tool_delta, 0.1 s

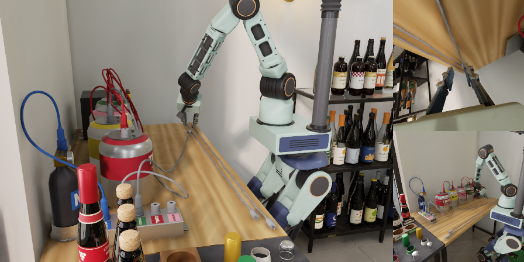R -28 444 1594, -1 73 68, -98 -13 13, 31. Base. Camera 551, 0 29 96, 100 0 0

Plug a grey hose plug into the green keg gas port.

R464509547497491486500 B500500500
